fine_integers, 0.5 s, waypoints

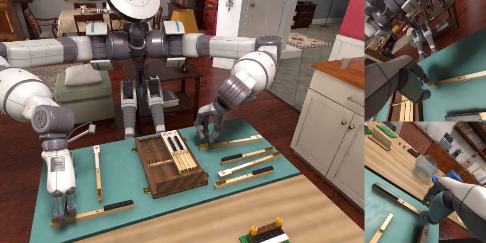R 909 -238 67, 7 -8 -99, 99 12 6, 21, tips 22 38 154, 30 79 155, 5 78 155. L 669 239 85, 12 -6 -99, 91 41 8, 20, tips 21 -37 153, 30 -78 155, 6 -78 154. Base. Camera 1414 -12 651, -83 16 -54, 18 98 1
90876,-23773,6692,20155,22773,-213,2051,2150,3763,15351,2951,7866,15508,537,7843,15457,66861,23903,8506,16410,25204,169,2038,2117,-3741,15337,2960,-7836,15470,570,-7802,15432,0,0,0

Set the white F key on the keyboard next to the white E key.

90897,-23752,6669,20155,22778,-217,2064,2146,3776,15351,2953,7860,15509,538,7884,15479,64369,27365,6443,21368,22876,-1218,2045,2136,-3695,15332,2961,-7818,15466,568,-7794,15435,-6,4,1
